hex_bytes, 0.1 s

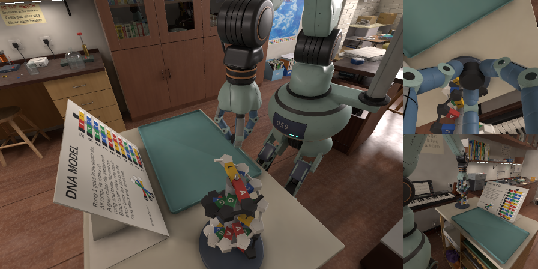R 71 300 385, 0 100 1, 84 1 -54, 22, tips 0 -18 146, 17 10 146, -17 10 146. Base. Camera 520, -3 60 80, 100 5 0

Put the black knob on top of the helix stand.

72A83670980780062CF36800800800800800800800800800800800800
